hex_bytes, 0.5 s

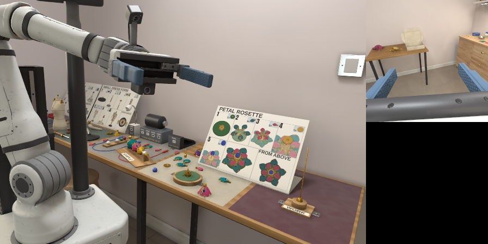R -12 27 387, 57 11 -82, -82 -5 -57, 110. Base. Camera 475, 1 23 97, 100 -5 0

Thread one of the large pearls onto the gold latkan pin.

7FD7EB7F58008008000007FC812A17
